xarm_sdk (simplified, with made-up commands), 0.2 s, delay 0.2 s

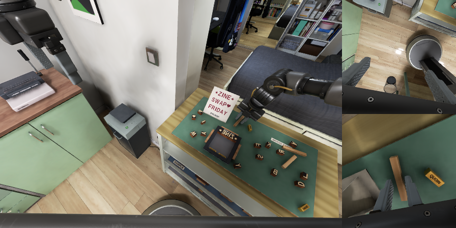R 588 -380 33, 10 11 -99, -72 -68 -15, 24. L 410 270 449, 0 0 -100, -52 -86 0, 110. Camera 127 1 630, 64 1 -77, 1 -100 0
right.set_servo_cartesian([588.1, -380.1, 33.4, -171.3, 0.5, -46.5])
right.set_gripper_position(189)
left.set_servo_cartesian([409.9, 270.4, 449.2, -179.9, -0.1, -31.0])
left.set_gripper_position(850)

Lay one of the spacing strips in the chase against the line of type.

right.set_servo_cartesian([588.3, -380.2, 29.1, -171.3, 0.4, -46.5])
right.set_gripper_position(4)
left.set_servo_cartesian([409.7, 270.5, 449.2, -179.9, -0.1, -31.0])
